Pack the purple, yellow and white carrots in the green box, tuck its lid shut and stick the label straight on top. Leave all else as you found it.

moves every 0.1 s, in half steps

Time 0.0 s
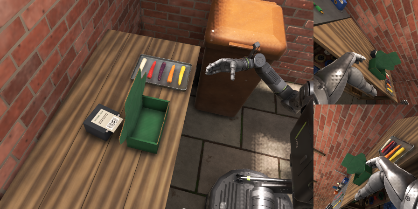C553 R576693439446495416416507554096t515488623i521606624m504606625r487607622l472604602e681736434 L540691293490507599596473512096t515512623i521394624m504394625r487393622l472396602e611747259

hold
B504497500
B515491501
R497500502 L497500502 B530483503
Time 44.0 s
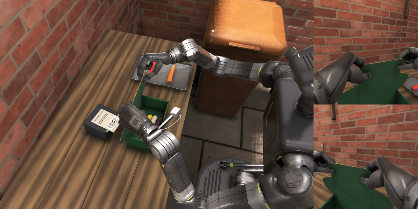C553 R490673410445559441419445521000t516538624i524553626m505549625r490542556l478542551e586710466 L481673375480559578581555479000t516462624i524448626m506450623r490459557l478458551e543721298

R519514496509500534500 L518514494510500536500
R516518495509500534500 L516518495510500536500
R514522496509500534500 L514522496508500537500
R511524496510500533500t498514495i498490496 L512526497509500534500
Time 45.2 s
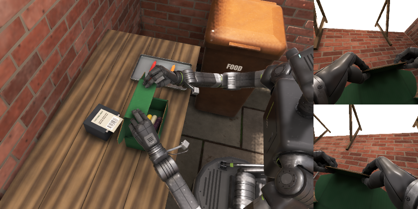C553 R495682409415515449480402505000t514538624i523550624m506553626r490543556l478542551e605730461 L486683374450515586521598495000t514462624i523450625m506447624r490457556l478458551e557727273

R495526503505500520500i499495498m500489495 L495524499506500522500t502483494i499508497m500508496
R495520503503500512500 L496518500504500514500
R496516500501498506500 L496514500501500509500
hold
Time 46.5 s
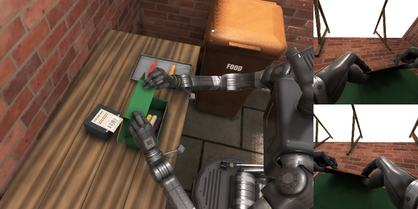C553 R494685409414506449492400502000t514538624i523551624m507555626r490543556l478542551e605731460 L485685374449506586509600498000t514463625i524451625m507446624r490457556l478458551e554722270

R499482503495500475500t500498500i501501500m500501500 L500480496493500476500t500501500i500496501m500498500
R506474506492500470500t500498500i500502500m500502500 L502472492492500470500t500501499m500497500
R512470512491500466500t500497500i500502500m500502500 L505470485491500466500t500502499i501493501m500497500
R514470520489500462500t501492500i500511500m500511499r500498504l501498502 L503472477490500464500t501507500i501487500m500491501r500501502l501502502
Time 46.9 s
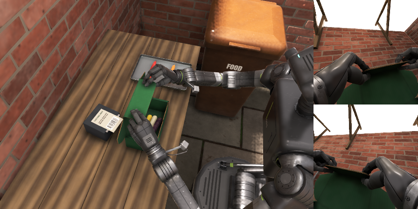C553 R495681410417521449472404507006t513535624i524554625m508557627r490543556l478542551e605729463 L485681372452521585529596493004t514465624i523449626m507443624r490457556l478458551e558730276

R515472529489500462500t501486500i501519500m499514498l501498503 L500476468489500462500t501512500i500478498m500486501r500502506l500501503
R514476536489500462500t501482500i499520499m499517498r500498507l501498506 L494478459489500462500t501516501i499479498m500483501r500501505l501502505
R515480542491500461500i499516500m499512499e510438559 L493482453491500461500t500514500i500483498m500486500r500501503l500500504
R515484545489500462500t501493500i499507500l500499503 L490486452493498460500t500508500i500492500r500500502l500501502e479482496
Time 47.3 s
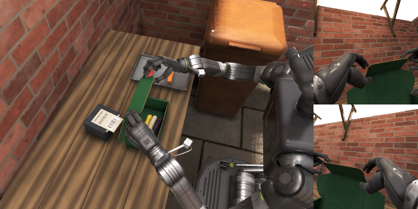C553 R498677417425539446447416514042t514518624i524575624m507575625r490541562l479539557e606720472 L485677365460538584553584487040t515480625i523425625m507426625r490459562l478460556e559733283

R511490547486502464500i500502501r500500502l500500502 L489490453495498461500r500500502l500500502e479480492
R506498545482504466500r500500502l500500502 L482498457498496462500i500500501
R499504545479504468500 L477506460501496462500r500500502l501500502
R495510542476506470500r500500502 L474512464505494462500r500500502
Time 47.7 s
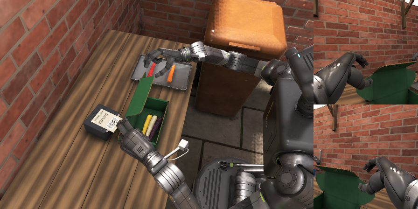C553 R499677427435549442429434524046t515516624i524577625m506577625r490541565l479539559e608711479 L481677356471549582574566487046t515484624i523422625m507422625r490459564l478460558e555729281

R491514545476508470500 L471514466508492463500
R492514542476508470500 L472514468508492463500r500500502l500501501
R492514542476508470500 L472514468506492464500r500501501
R491512540477508469500 L475514469505492462500
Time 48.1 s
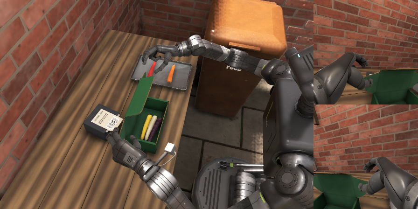C553 R498681435442551436419456538046t515516624i524577625m506577625r490541566l479539559e608708481 L476681349480551584589545495046t515484624i523423626m507422625r490459566l478461559e552727281

R491514536480510470500 L477512472504490463500
R492512530482512469500 L479512475501488462500
R494512525483514468500 L481512479499486463500
R494508522486514469500 L483510482499488466500
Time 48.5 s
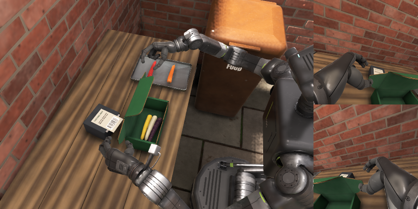C553 R496684442449554433415481549046t515516624i524577625m506577625r490541566l479539559e606705482 L471684344487554583598519503046t515484624i523423626m507422625r490460566l478461559e548722280

R495508519487512470500 L486508485496488470500
R497506515490510478500 L490506487497490476500
R499504510494506485500 L495504491497494483500
R500502504498504492500 L497502495499496491500
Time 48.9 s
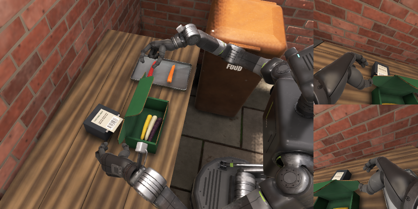C553 R495686445453557432417499556046t515516624i524577625m506577625r490541566l479539559e602703482 L469686342492557582600502509046t515484624i523423626m507422625r490460566l478461559e545718280

hold
hold
hold
hold
R501498495t500503500i500497500m500498500 L503498505t500497500i500503500m499502500
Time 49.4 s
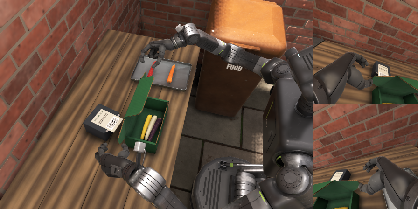C553 R495686446453557433418500557046t515516624i524577625m506577625r490541566l479539559e602702482 L468686341492557582599500510046t515484624i523423626m507422625r490460566l478461559e544718280

R498500489t500505500i500495500m500496500 L503500510t500495500i500505500m499505500
R496502481i500495500 L507502519t500495500i500506500
R494504474t500504500i500495500m500496500 L507504528t500495500i500506500m500505500
R493506465t500503500i500495500m500496500 L510506536t500496500i500506500m500505500
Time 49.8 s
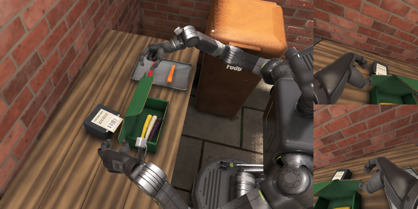C553 R493687441454557433418500557036t515521624i524571625m506573625r490541566l479539559e600703480 L469687346492557582599500510034t515478625i523430626m506428625r490460566l478461559e544719282

R493508460t500503500i500495500m500496500 L510508541t500496500i500506500
R491510457t500503500i500495500m500496500 L512510544500502500500t500496500i500506500m500505500
R490510459t500504500i500495500m500496500e480504486 L512510544t500495500i500506500m500504500
R492508463i500495500m500496500 L511508538t500495500i500506500m500505500
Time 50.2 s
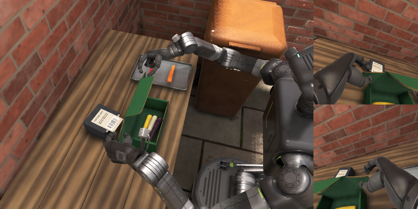C553 R491689433454557433418500557026t515525624i524565625m506568625r490541566l479539559e596705477 L471689355492557582600500509023t515473625i523437626m506434625r490460566l478461559e544720287

R495504468t500504500i500495500m500496500 L509506532t500495500i500506500m500505500
R496504474t500504500i500495500m500496500 L507504524t500495500i500506500m500505500
R497502483t500504500i500495500m500496500 L505502516t500495500i500506500m500505500
Rt500504500i500495500m500496500 Lt500495500i500506500m500505500
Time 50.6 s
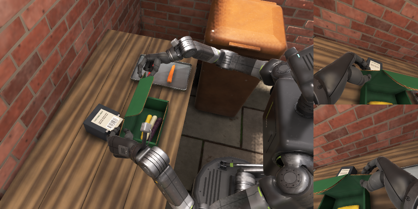C553 R490690429454557433418500557018t515529624i524559626m506563625r490541566l479539559e594706475 L472690359492557582600500509012t515468625i524443626m506439625r490460566l478461559e544721290

Rt500504500i500494500m500496500 L503498501t500495500i500506499m500505500
Rt500504500i500494500m500496500 Lt500495500m500505500
Rt500504500i500494500m500496500 Lt500495500m500505500
Rt499504500m500496500 Li500501500m500505500
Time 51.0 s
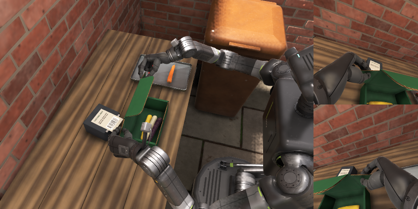C553 R490690429454557433418500557006t516534624i524553626m506558625r490541566l479539559e594706475 L472690360492557582600500509002t515463625i524448625m506445626r490460566l478461559e544721290

Rt499504500m500496500 Lt500495498i499502499m500501499
Rt500504500m500496500 Lt501489496i498505498m500504497r500499498l501499498
Rt500505500m500495500 Lt502483493i498508497m500507496r500500497
Rt500501500i499498499m500499500 Lt502483493i498508497m500508496l501499497
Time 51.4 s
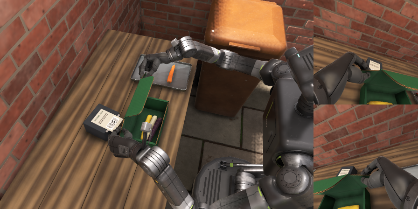C553 R490690429453557433418500557001t515537625i524551626m506554626r490541566l479539559e594706475 L472690360492557582600500509000t515461624i523449625m507445625r490460564l479460558e544721290

Rt501507498i499494498m500498498r500500499 Lt502483494i498509497m499508496r500500497
Rt501513495i498492497m499495497r500500497l501500498 Lt502484494r500500497l501500498
R505498497500504500500t502517493i497490496m499493496 L503496498500496500500l500500498
R507498496500510500500r500500497l501500497 L508498498500490500500r500500497l500500498
R512498493500518500500t502516494i497490496m500492496r499500497 L513498499500482500500
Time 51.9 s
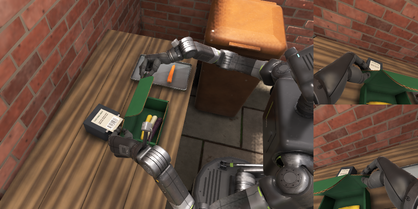C553 R490690429452557433419500558000t515539624i524550626m506554625r491541563l479539557e594706475 L472690360491557582599500511000t515461624i523449626m506445625r490460561l479460555e544722290

R516498491500524500500l500500497 L519498500500476500500r500499497l500499498
R520498486500532500500r500500497 L524498502500468500500
R520498483500536500500 L528498504500464500500
R520498479500538500500r500501497l500501498 L528498509500462500500r500499498l500499498
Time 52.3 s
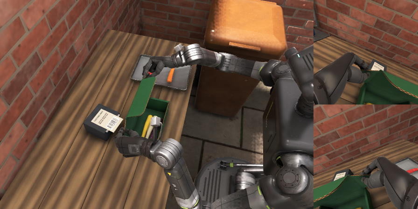C553 R493691427439557445433500575000t514539624i524549625m507554625r490540560l479539554e592709472 L476690359473557577594500533000t514460624i523449626m506445625r490459558l478459553e546725293

R518498475500538500500 L529498513500462500500
R517498469500538500500e456506461 L531500517500462500500
R517500462500538500500t504515494m498491495r500501498l500501498e452504454 L532500523500464500500t505486495i498509496m500511495r500498499
R517502458501534502500e452504450 L535502528501468502500
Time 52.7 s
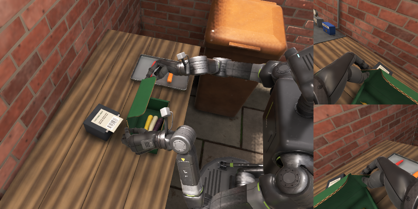C553 R497691424426557464456500590000t514540623i525551626m507554625r490541558l478540552e585711465 L480691360453557567582500557000t514459623i524447626m506444625r490458556l478458551e547727301

R516504453500530504500e458508448 L535504533502472503500t504488496i497512495m499509496e497498534
R517508455502522508500t503514495i496487495m500493497r500501499l500501499 L537508531502478508500e497498511
R520514458503514512500i496487495m500495498 L536512525504486511500t501486495i496512495m499504498e506506499
R524522465505506516500t501516494m500497499 L539522519505494516500e525524492
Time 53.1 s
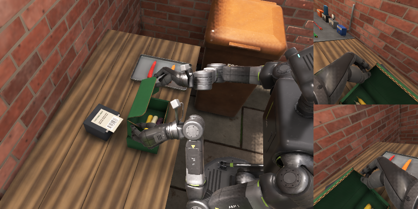C553 R500692417418553479473497596000t518538624i527553627m506550623r490543556l478542551e580713457 L486692364438552559570503571000t517461624i525445627m505448624r490457556l478458551e547727305

R527526470506500518500i494486494m500500501 L539528514503500517500e543540491
R527532475506498518500 L538534510503502517500
R525536479506496518500 L535540507503504517500
R522542482507496517500 L531544505503506517500t498486495i497517494
